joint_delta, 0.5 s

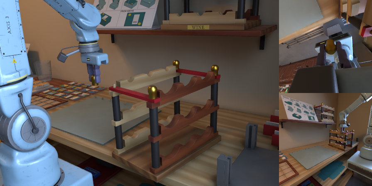R joints 3 -5 9 131 -16 62 0, 347 35 269, 1 -1 -100, -18 -98 1, 25. Torso joints 585. Camera -258 -655 492, 74 60 -30, 61 -79 -6

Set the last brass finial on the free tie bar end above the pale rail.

R567480394468466566304475
